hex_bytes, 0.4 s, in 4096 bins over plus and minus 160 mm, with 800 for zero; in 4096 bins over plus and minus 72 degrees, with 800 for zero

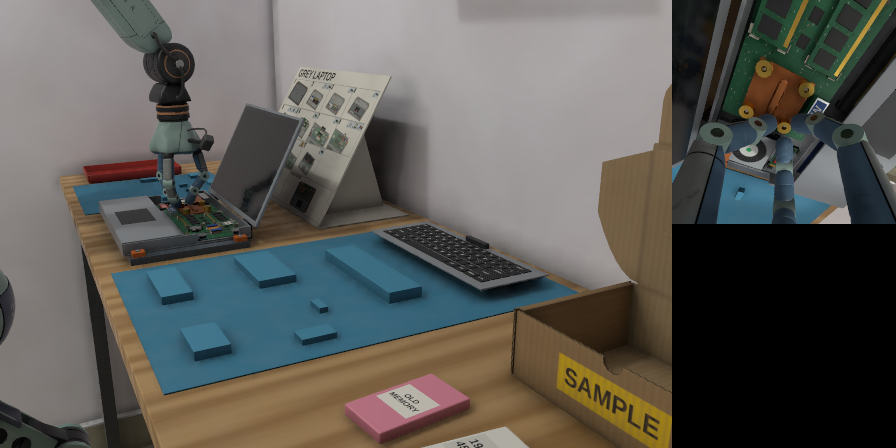R -304 305 1232, 0 100 -1, -93 0 -37, 17, tips 0 -17 147, 14 8 147, -14 9 147. Base. Camera 345, 0 28 96, 100 2 0

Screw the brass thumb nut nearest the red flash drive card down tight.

7F87FA8117FF8017F4F3C8008417F97C77DC8098437D67FE800800800
